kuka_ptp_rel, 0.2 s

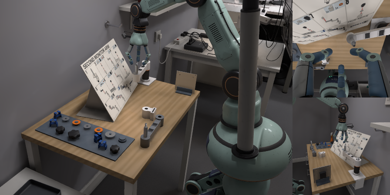R joints 17 22 86 6 64 104, 493 -141 991, 0 5 -100, -57 -82 -4, 53, tips 0 -35 147, 30 17 147, -30 17 146. Torso joints 225. Base. Camera -130 1076 1529, 37 -80 -48, -90 -44 5

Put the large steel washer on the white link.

PTP_REL {A1 -4.91, A2 -2.26, A3 5.50, A4 -0.91, A5 -3.65, A6 0.96}
GRIP(52.7)
